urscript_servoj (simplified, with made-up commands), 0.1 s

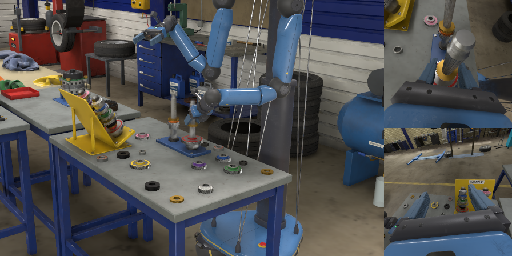R joints 49 3 141 61 -92 148, 459 -356 494, 91 28 -31, 30 -95 0, 94. L joints -20 -2 94 47 -83 100, 384 -66 153, -10 -74 -67, -99 13 0, 52. Torso joints 805. Base. Camera 1770 1695 815, -59 -75 -30, -79 62 1
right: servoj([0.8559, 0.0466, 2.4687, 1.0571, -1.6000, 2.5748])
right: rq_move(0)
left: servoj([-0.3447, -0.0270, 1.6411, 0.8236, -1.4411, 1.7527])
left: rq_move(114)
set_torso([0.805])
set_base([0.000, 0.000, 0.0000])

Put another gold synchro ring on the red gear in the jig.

left: servoj([-0.3437, -0.0162, 1.5221, 0.8344, -1.3659, 1.6716])
left: rq_move(140)
set_base([0.000, 0.000, -0.0001])
